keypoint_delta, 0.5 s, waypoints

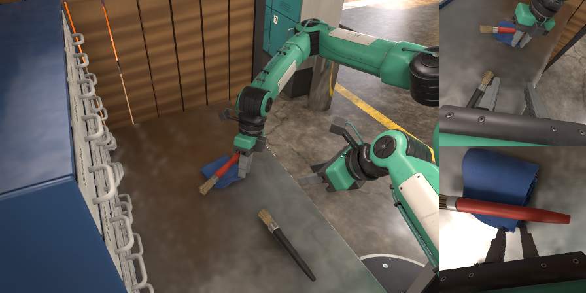R 52 651 656, -13 96 -26, 43 29 86, 24. L 188 514 503, -50 71 50, 71 0 71, 40. Camera 673, -2 65 76, 100 3 0

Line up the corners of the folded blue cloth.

R499508498 L500500500
